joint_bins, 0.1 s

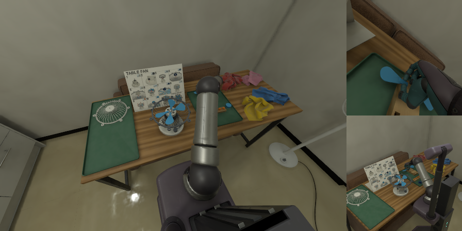R joints 25 66 -24 55 70 40 -74, 697 -349 26, 8 0 -100, 100 -5 8, 1, tips 18 34 106, 19 57 108, 7 43 69, -10 40 61, -20 39 55. Torso joints 627. Base. Camera 14 130 706, 59 -18 -79, -30 -95 0

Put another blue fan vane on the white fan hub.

128 125 127 129 126 131 129 1 128 128 128 128 128 128 128 128 127 128 128 126 128 128 127 128 128 128 128
